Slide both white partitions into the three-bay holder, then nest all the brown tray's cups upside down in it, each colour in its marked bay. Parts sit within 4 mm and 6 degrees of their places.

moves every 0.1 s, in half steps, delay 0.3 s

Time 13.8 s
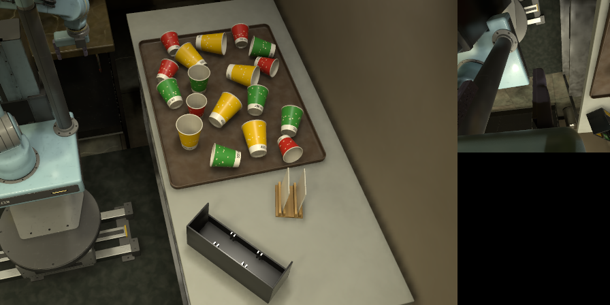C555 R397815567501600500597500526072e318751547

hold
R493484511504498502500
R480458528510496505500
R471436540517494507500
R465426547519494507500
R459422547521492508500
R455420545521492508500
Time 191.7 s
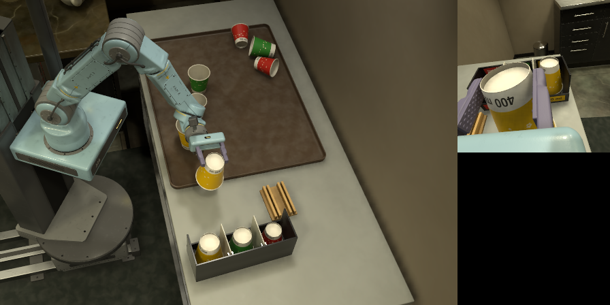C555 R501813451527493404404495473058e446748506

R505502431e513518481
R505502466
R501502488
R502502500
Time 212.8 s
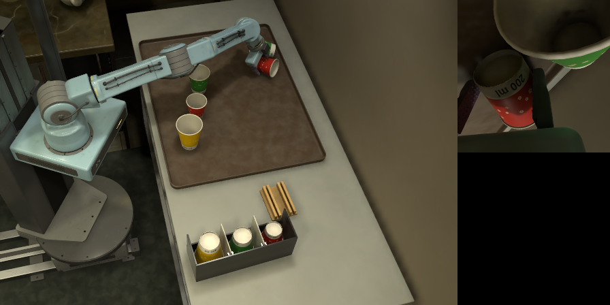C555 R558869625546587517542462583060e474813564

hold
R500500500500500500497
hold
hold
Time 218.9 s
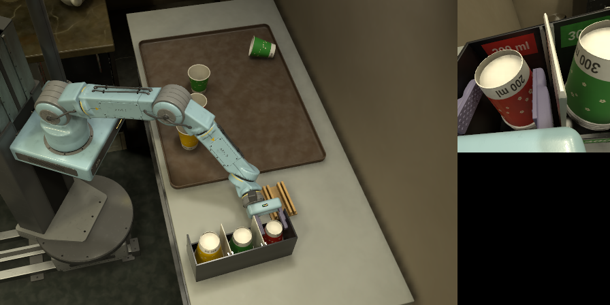C555 R547854425530513406405500469063e475794498

R494472502
R493456511
R493446519
R493442521
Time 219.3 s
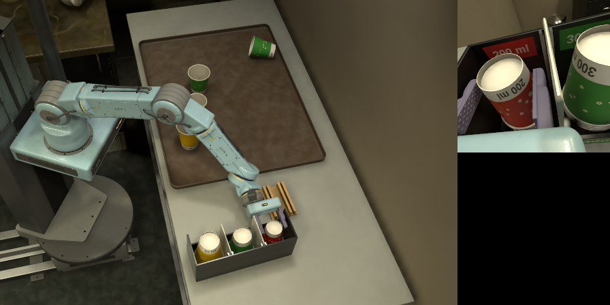C555 R546851425530513406405500469063e474791498

R488438531
R478430552
R468434577500500500509e465424543
R457454597502498502500
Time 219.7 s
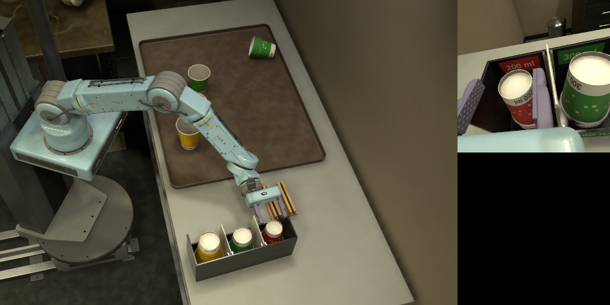C555 R544839430531513406405500469063e471780502

R452472610504492502500
R450486616504486504500
R450494616506480506500
R451500618507476508500
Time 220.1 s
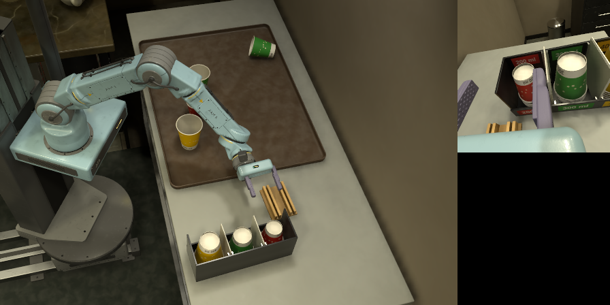C555 R536828449533515407406500466072e462764513

R451502618507476508500e453450538
R451504618507476508500
R453502618507474508500
R451502620507474508500
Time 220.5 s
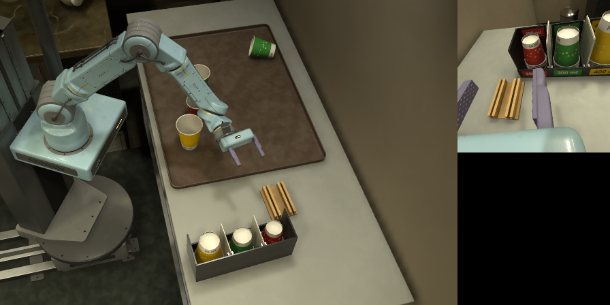C555 R525828475548521415413498451072e452751523

R451504620507474508500
R453504618506474506500
R451504620506474506500
R451502620506474506500
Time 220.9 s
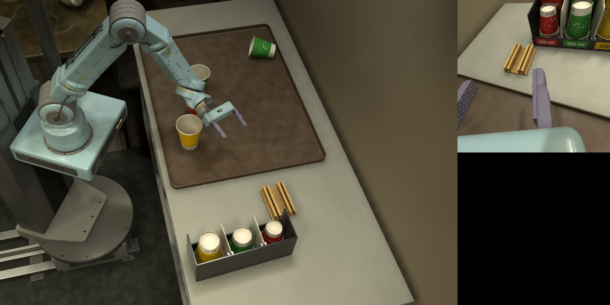C555 R514828501562528427424496435072e442743532

R451502620506474506500
R451502620504474506500
R449504622504472506500
R451508618504474504500
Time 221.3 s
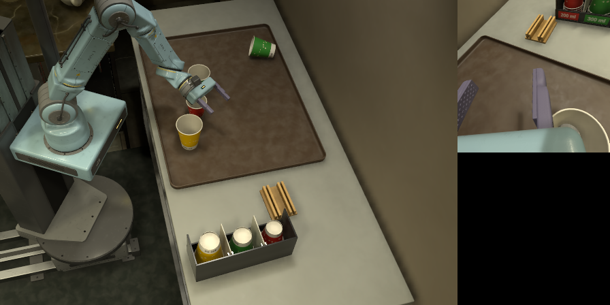C555 R504828527574533442439497421072e433739539

R450520614504474504500
R452536616504472504500e505518544
R456554606504474504500
R461570595504478502500
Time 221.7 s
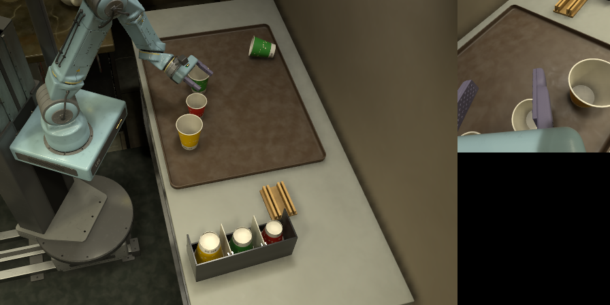C555 R492831553583537459457498410072e428738548

R464584585502484502500
R469592570502492502500
R476588552500496500500
R485574537
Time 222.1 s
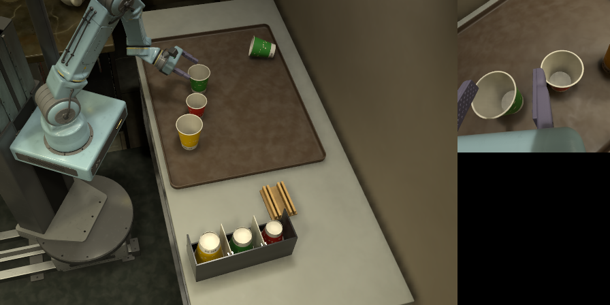C555 R483845575588540474472500404072e434748562

R493550519
R496522506
hold
hold
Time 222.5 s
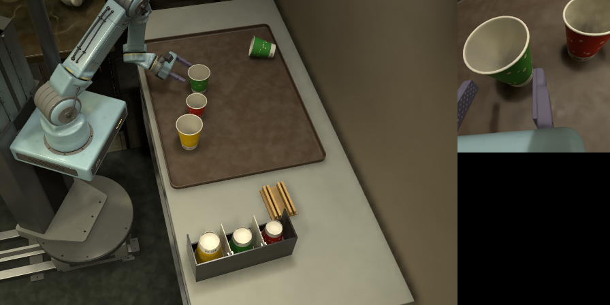C555 R480861583589539476474500404072e440762576

hold
R514522497502500502500
R530544494
R545548489
R549538486e539536491
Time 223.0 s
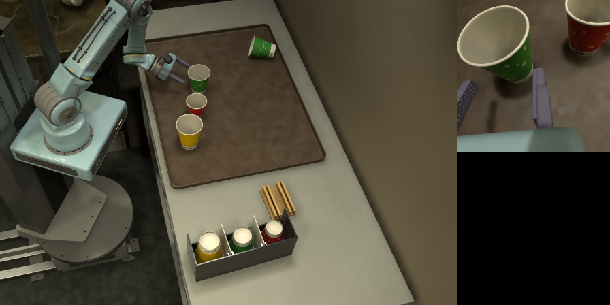C555 R480862584589540476474500403072e441764577

R544526493e533526488
R532516500
R514506501
hold
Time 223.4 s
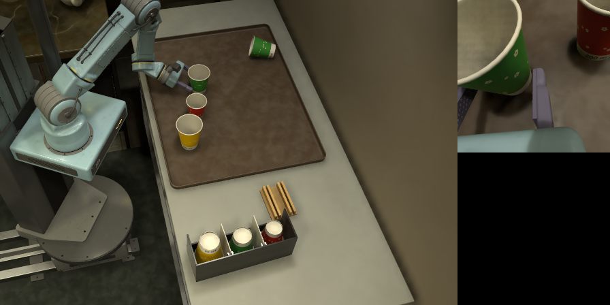C555 R489871581588540476474500404072e449771576

hold
R500500502500500500492
hold
R500500500
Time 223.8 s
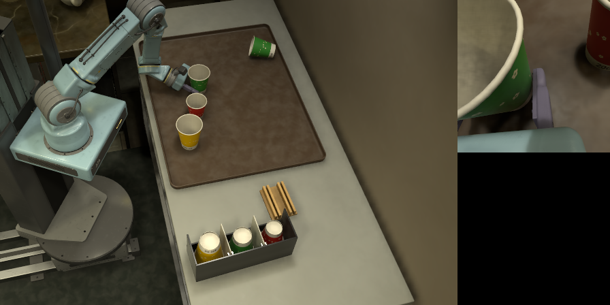C555 R492873581588540476474500403072e450772576

hold
R500498500500500500497
hold
R500500500500500500497
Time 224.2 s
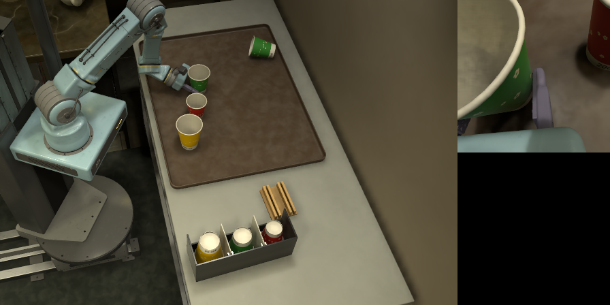C555 R492873581588540476474500403064e450772576

hold
hold
hold
hold
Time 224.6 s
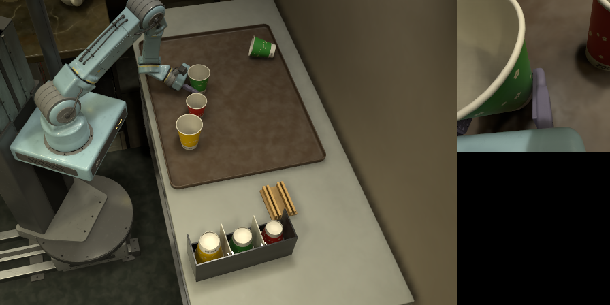C555 R492872581588541476474500403062e450772576

hold
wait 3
R500462500
R500420500
R500386500
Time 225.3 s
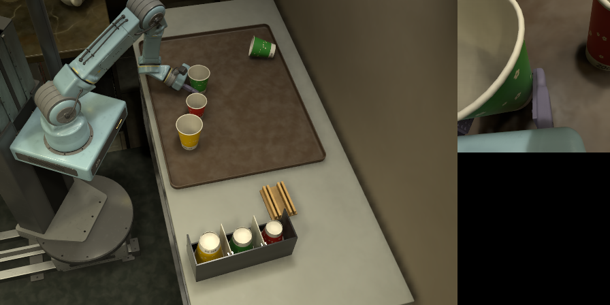C555 R492872581588541476474500403060e450772576

R502372496
R510374477502500500500
R521390456506504500500
R528426442532518500500
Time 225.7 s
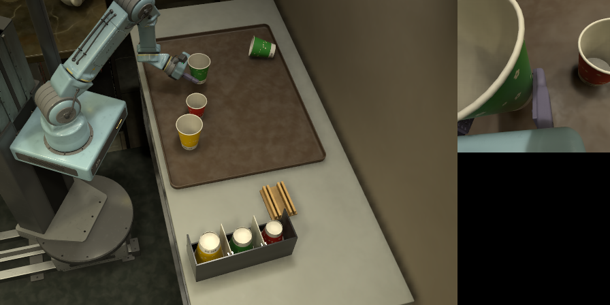C555 R492850581588540476474500403060e439753565

R526462440558532500500
R522484448570542501500
R517494461572548499500e504488440
R514498467570550499500e506492447
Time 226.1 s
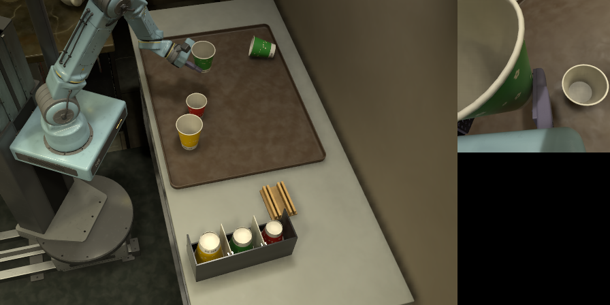C555 R497833570585546475462522410060e431739548

R513500465568552499500
R514500467566554499500
R514502467564558499500
R513500465562562497500
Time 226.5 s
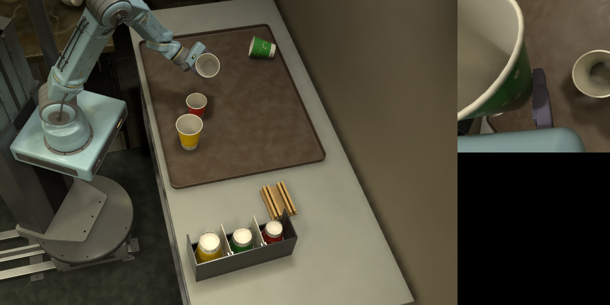C555 R500832561576559474436561453060e431737536

R512500467558562498500
R512502467556564498500
R512504467554566498500
R512502467550568498500
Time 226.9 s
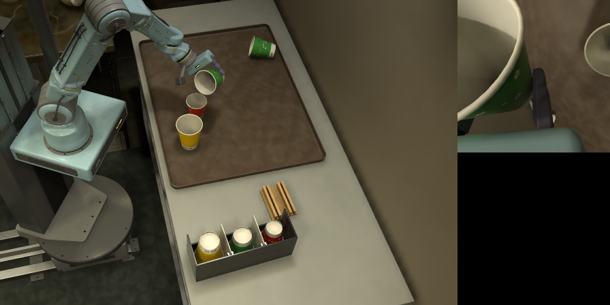C555 R503832554565571472430570516060e432736528

R511502465548570498500
R512504467546572497500
R512504467542574497500e514510471
R512502467538576499500e516512471
